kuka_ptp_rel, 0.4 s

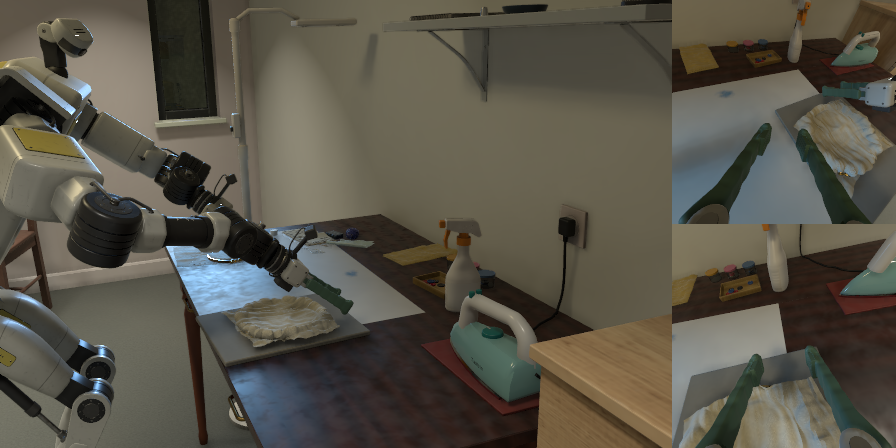R joints 78 61 -67 103 -21 -38 -90, 710 -405 809, 77 4 -64, 6 -100 0, 65. L joints 86 2 -76 102 -40 -76 -80, 579 -158 880, 71 -37 -60, -46 -89 0, 40. Torso joints 375. Camera 335 -1779 1379, 25 93 -27, 96 -27 -3

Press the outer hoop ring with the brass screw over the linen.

R: PTP_REL {A1 -1.34, A2 -3.14, A3 -1.14, A4 -5.44, A5 3.80, A6 2.83, A7 -4.22}
L: PTP_REL {A1 0.05, A2 0.51, A3 0.10, A4 0.61, A5 -0.20, A6 0.42, A7 0.01}
